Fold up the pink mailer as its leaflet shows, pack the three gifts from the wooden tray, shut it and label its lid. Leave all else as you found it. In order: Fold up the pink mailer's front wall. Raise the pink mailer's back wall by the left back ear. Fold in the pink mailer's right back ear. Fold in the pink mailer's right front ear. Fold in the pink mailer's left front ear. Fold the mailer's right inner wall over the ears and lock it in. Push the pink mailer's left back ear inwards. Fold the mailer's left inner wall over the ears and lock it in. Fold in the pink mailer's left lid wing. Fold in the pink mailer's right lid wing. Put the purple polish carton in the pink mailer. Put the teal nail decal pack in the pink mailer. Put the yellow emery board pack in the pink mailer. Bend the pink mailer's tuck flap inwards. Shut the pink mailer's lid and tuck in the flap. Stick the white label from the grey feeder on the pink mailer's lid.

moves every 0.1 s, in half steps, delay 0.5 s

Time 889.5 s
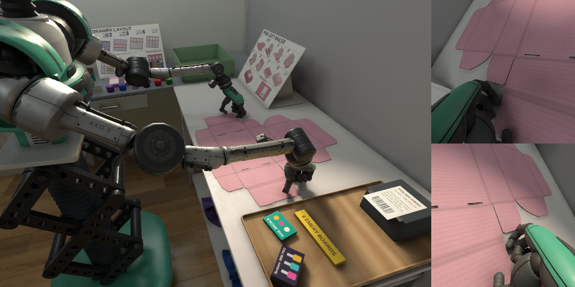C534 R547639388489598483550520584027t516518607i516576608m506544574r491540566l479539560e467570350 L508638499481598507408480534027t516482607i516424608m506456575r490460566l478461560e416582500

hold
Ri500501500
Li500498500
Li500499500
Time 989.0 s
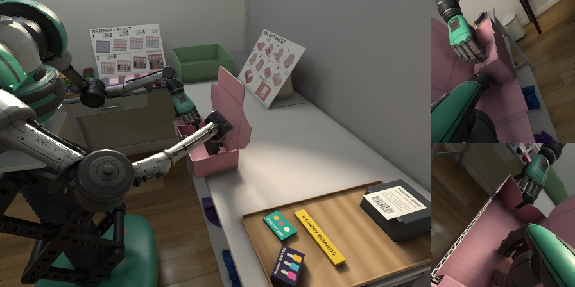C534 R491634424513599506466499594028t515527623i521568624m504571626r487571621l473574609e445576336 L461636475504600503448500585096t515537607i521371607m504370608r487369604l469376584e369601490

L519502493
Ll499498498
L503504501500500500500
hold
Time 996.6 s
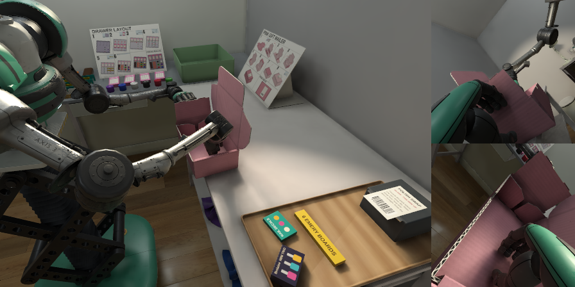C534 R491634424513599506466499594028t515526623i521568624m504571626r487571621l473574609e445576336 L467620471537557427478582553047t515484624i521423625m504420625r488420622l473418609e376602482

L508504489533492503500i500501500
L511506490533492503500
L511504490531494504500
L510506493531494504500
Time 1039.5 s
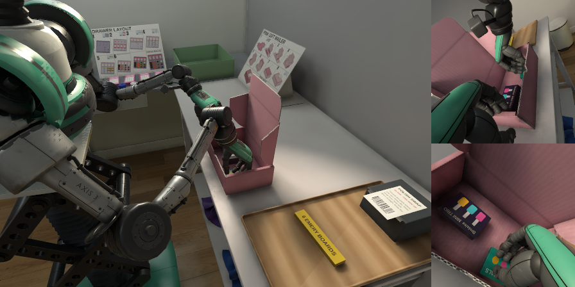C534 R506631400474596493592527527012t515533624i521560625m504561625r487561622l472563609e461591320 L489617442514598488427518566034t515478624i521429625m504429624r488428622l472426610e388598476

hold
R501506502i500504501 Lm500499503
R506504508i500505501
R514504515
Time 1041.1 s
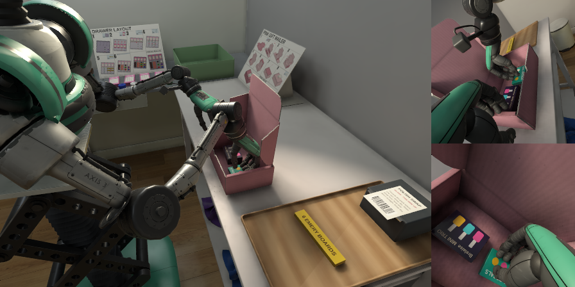C534 R513631407473596492592528527012t515533624i521560625m504561626r487561622l472563609e464589329 L489617442515598488428519566034t515478624i521429625m504429625r488428622l472426610e388598476

R494444492505500479500t500487500i500522499m500512500r500513500l500510500 L491464536499486503500
R485422488509500469500t500485500i500516499m500514500r501511500l500513500 L487452558496476497500m500500499
R472422485511500463500i500505500m500510500r500510500l500511500e493500450 L480460575496470493500m500501498
R446440473508500471500i500498500e484504443 L478470585496466493500
R427458458505500484500e476506438 L480472589496466493500m500501499
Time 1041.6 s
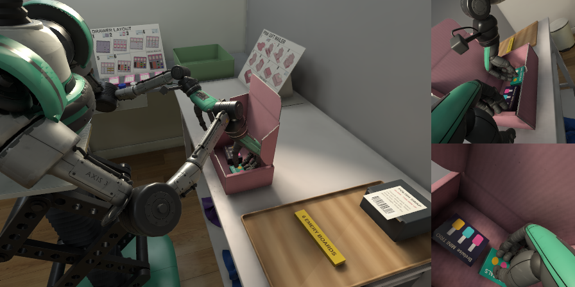C534 R514630408474596492592527527014t515533624i521561626m504562625r487562622l472564609e465589330 L489617442515598488428519566034t515478624i521429625m504428626r488428622l472426610e387598476

R449480430502500495500i500498500r500501500e470498423 L482472588496466493500
R489492403 L482474583496468493500
R518500385 L488484556498478496500e479502490
R529502384 L497494524
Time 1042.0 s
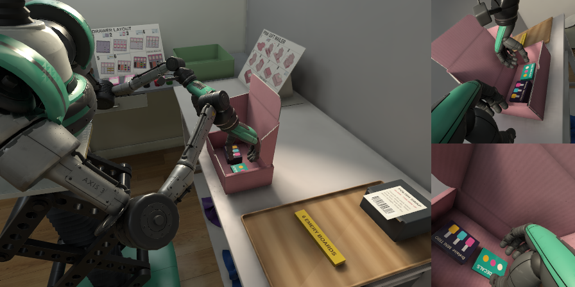C534 R512618406493600498596508528047t515517624i521582625m504577625r488576622l472579609e464590322 L487610452518598488419521555035t515478624i521429625m504428626r488428622l472426610e382597478

R550504399
R572506416498498501500
R591510432500496500500 L500500500
R600510436500496500500
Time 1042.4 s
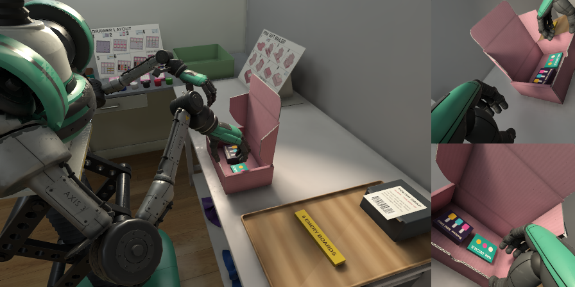C534 R504612393501600500596499527048t515516624i521579625m504578625r487579622l472581609e458589307 L483604470526596490410527534034t515478624i521429625m504428625r488428622l472426610e373596478

R600512436500496500500
R599512434
R600510436501496497500
R600510436
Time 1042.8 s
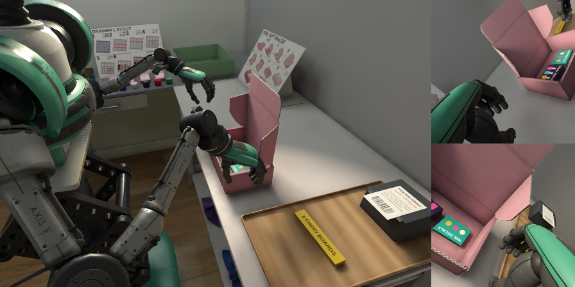C534 R513613373500600500596500528048t515515624i521578625m504578625r487579622l472581609e454581290 L483604473526596491409528530034t515478624i521429625m504428625r488428622l472426610e372596477

R600510436499496498500
R595512440
R565508460499498498500
hold
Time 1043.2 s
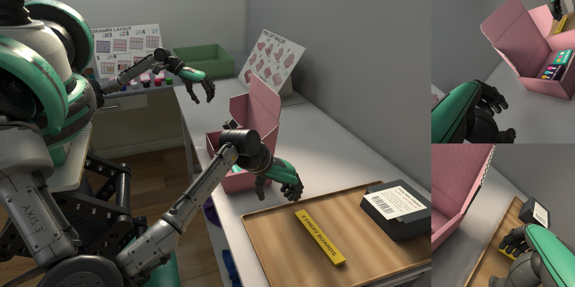C534 R533615360499600500595501531048t515515624i521578625m504578625r487579622l472581609e456577287 L483603473526596491409527530034t515478624i521429625m504428625r488428622l472426610e372596478

R502500499
hold
R498500501500500500500
hold
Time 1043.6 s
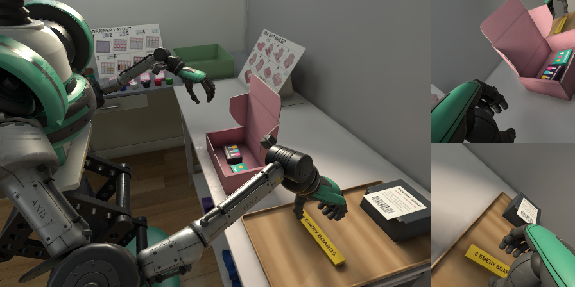C534 R553618347499600500594501534048t515515624i521578625m504578625r487579622l472581609e461575290 L483603473526596492409527530034t515478624i521429625m504428625r488428622l472426610e372596478

hold
hold
hold
hold
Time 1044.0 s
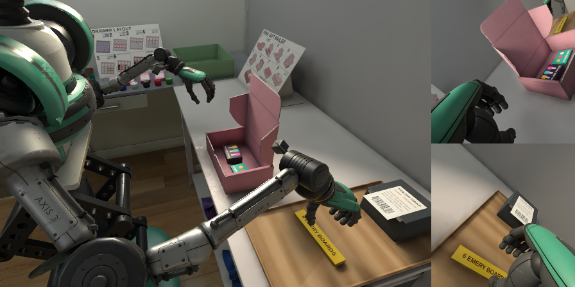C534 R556618345500600500594500534048t515515624i521578625m504578625r487579622l472581609e462575292 L483604473526596491409527530034t515478624i521429625m504428625r488428622l472426610e372596478

L500498500
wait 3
R499542503500498500500e497506504
R498582505
R497588504500498500500
R499556503
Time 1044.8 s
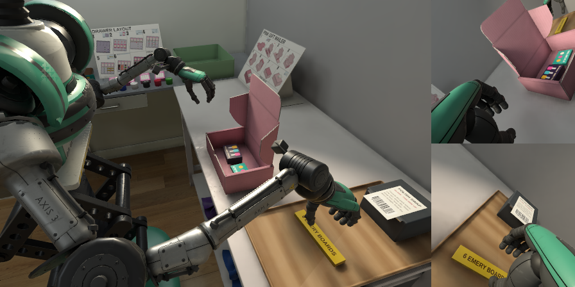C534 R556618345500600500594500534048t515515624i521578625m504578625r487579622l472581609e462575292 L483603473526596491409527530034t515478624i521429625m504428625r488428622l472426610e372596478

R499526498
hold
R500500500
hold
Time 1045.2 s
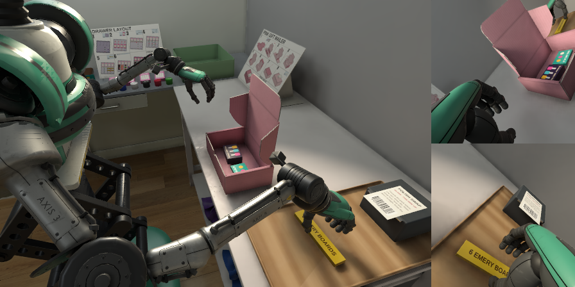C534 R556629346500600500594500535048t515515624i521578625m504578625r487579622l472581609e462576293 L483603473526596492409527530034t515478624i521429625m504428625r488428622l472426610e372596478

hold
Rt500505500i500495500m500495500r500495500l500496500
hold
Rt500505500i500495500m500495500r500495500l500496500
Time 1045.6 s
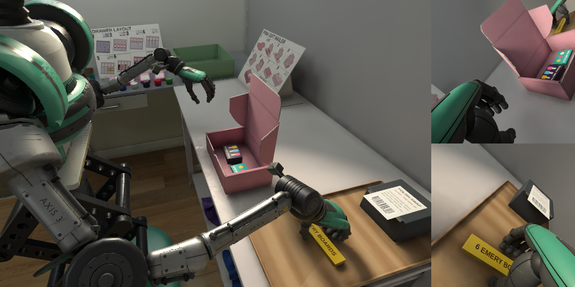C534 R556634346500600500594500535048t515515624i521578625m504578625r487579622l472581609e461578294 L483603473526596491409527530034t515478624i521429625m504428625r488428622l472426610e372596478

Rt500504500i500495500m500495500r500495500l500496500
Rt500504500i500495500m500495500r500495500l500496500
Rt500504500i500495500m500495500r500495500l500495500
Rt500504500i500495500m500495500r500495500l500495500
Rt500504500i500495500m500495500r500494500l500495500
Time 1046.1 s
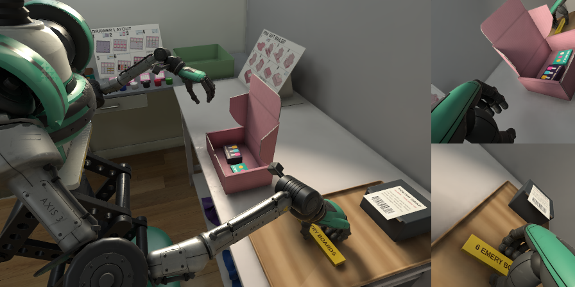C534 R556634346500600500594500535040t515519624i521574625m504574625r487575622l472578609e461579294 L483603473526596491409527530034t515478624i521429625m504428625r488428622l472426610e372596478

Rt500501500i500499500m500499500r500495500l500494500
Rt500506498i500498499r500498500l500494500
Rt500511497i500497499m500499499r500498499
Rt500513497i500495499m500498499
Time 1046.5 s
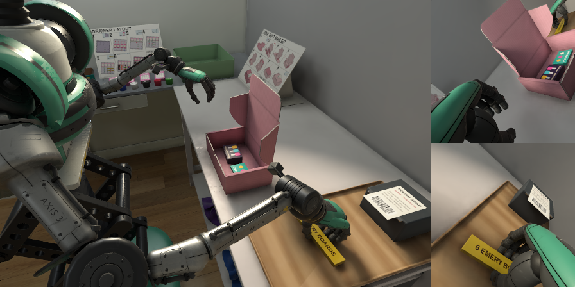C534 R556634346500600500594500535030t515524624i521568625m504568625r487568622l472572609e461579294 L483603473526596491409527530034t515478624i521429625m504428625r488428622l472426610e372596478

Rt500511498
Rt500511498i500493498m500497499
hold
hold
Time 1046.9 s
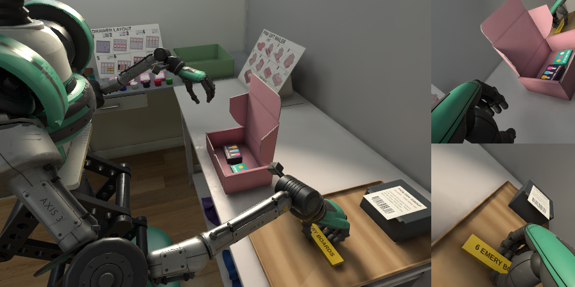C534 R556634346500600500594500535028t516524624i521567625m504567626r487565622l472565609e461579294 L483603473526596491409527530034t515478624i521429625m504428625r488428622l472426610e372596478

hold
hold
R497464499
R488430499
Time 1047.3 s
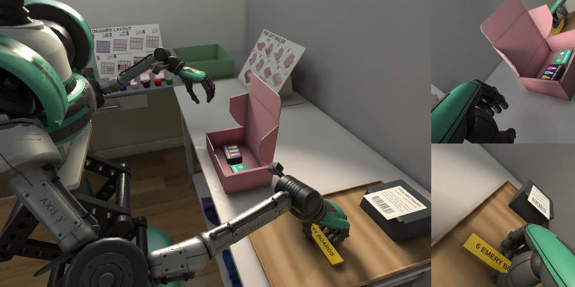C534 R556634346500600500594500535026t516525624i521566625m504566625r487565622l472564609e461579294 L483603473526596491409527530034t515478624i521429625m504428625r488428622l472426610e372596478

R469412509
R442422523
R421438540
R410456552
R404478562499504503500
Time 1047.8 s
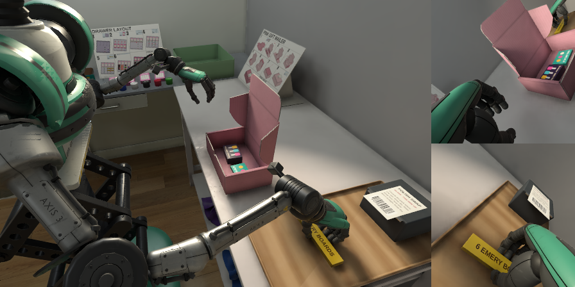C534 R556632346500600500594500535026t516525624i521566625m504566625r487565622l472564609e461578294 L483603473526596491409527530034t515478624i521429625m504428625r488428622l472426610e372596478

R402490568499506503500t499512497i499494499
R404498571501506502500
R404498571501506502500
R402498572501506502500e498526523
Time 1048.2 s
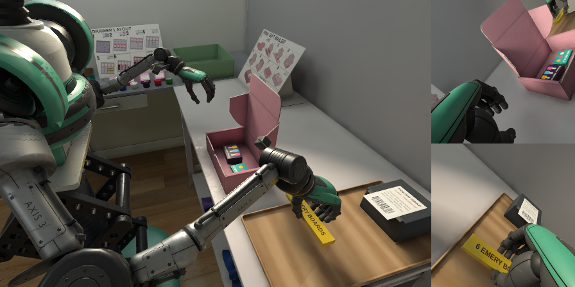C534 R546616350501600500594499535026t516525624i521566625m504566625r487565622l472564609e458574287 L483603473526596491409527530034t515478624i521429625m504428625r488428622l472426610e372596478

R407498574499506503500
R427498586501504502500
R448498600
R462500611
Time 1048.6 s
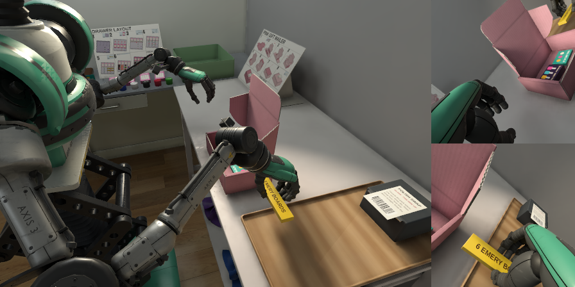C534 R527613362501600500595499532026t516525624i521567626m504566625r487565622l472564609e454577286 L483603473526596491409527530034t515478624i521429625m504428625r488428622l472426610e372596478

R473500615498500501500
R489502615
R504504614e531508610
R518508614e527496607
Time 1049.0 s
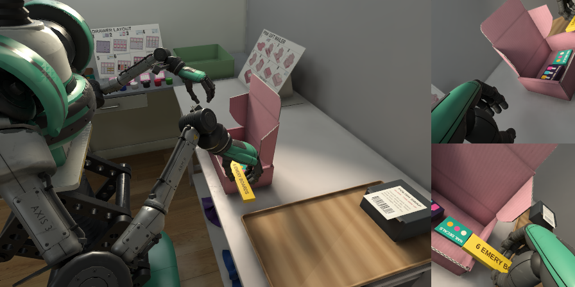C534 R509612378500600500596500528026t516525624i520567626m504566625r487565622l472564609e455583293 L483603473526596492409527530034t515478624i521429625m504428625r488428622l472426610e372596478

R526514608e521492599
R528548573t498511497r501498499e504500561
R528582533e490510521
R518580504e485512497
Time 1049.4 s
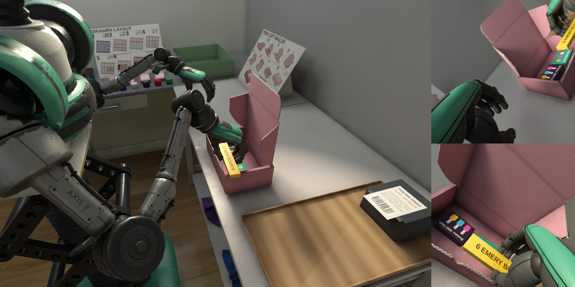C534 R503613403500600500596501527026t516525624i520567626m504566625r487565622l472564609e462591320 L483603473526596492409527530034t515478624i521429625m504428625r488428622l472426610e372596478

R509554495
R502526495
hold
Rr500499500
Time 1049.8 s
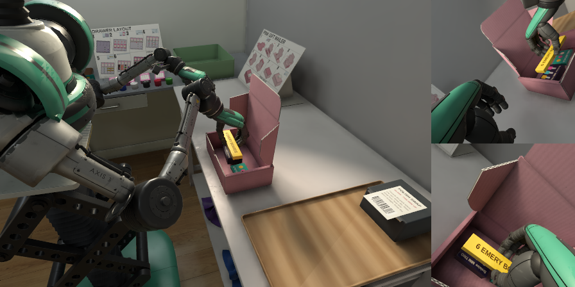C534 R508619421500600499596501528026t515525624i520567626m504566625r487565622l472564609e463590334 L483604473526596491409527530034t515478624i521429625m504428625r488428622l472426610e372596478

hold
hold
Lt504498500i500495501m500499501
Rt501511498 Lt529484497i501476500m500489503r499495501l500499500
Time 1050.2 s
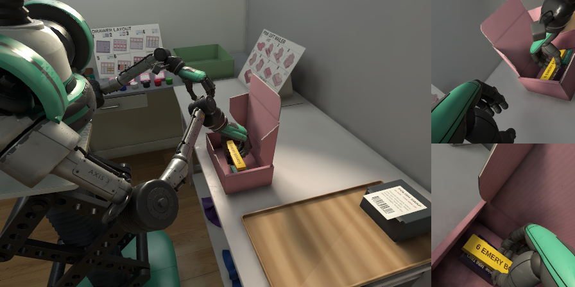C534 R510628422500600500596500528026t515525624i520566625m504566625r488565621l472564609e462591333 L483603473526596492409527530034t515478624i521429625m504428625r488428622l472426610e372596478

Lt548464485i503454491m500458501r498475501l497492499
Lt545447469i504445479m500438490r497454495l493479495
Lt518440457i504457476m500443480r496443481l490465486
Lt494453464i503476481m500463477r497460480l492466483
Li501490490r499480486l495475482
